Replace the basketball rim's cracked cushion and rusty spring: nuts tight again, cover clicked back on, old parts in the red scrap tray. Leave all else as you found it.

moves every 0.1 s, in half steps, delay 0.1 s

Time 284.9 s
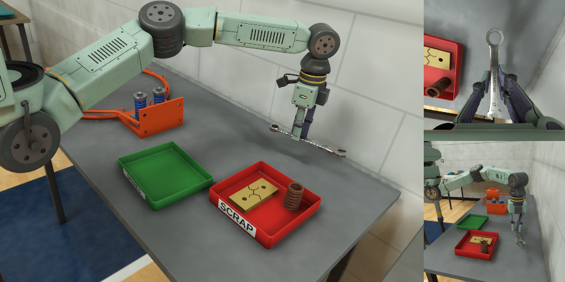C532 R565605441500600500557499582017e476544437

R398486566498520501500e400502565
R398488566498520501500e403512557
R398486566501518502500e402512547
R398486566501518502500
R399486563498520501500
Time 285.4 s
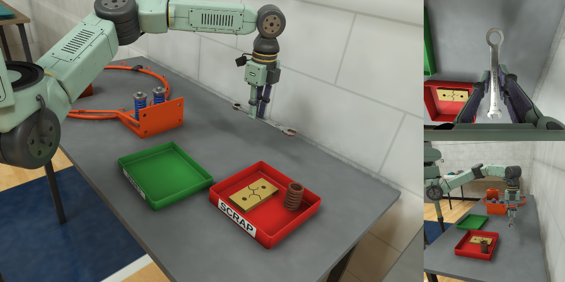C532 R536600459500600501571499571017e449544453

R399486563498520501500
R400486565500518500500
R398486566501518502500
R395488565499518503500
R399492563498518501500
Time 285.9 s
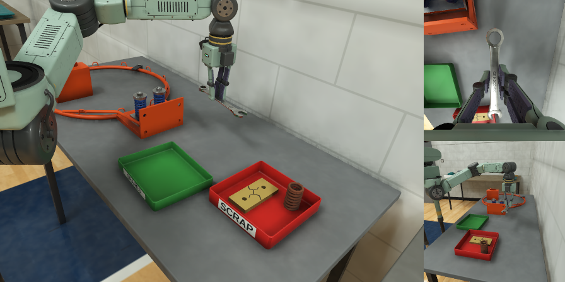C532 R508597477500600500583500556017e422542457

R401496564500518500500
R398498566500518500500
R397498564500520500500
R399498563501520502500
R401500564501518502500e444518492
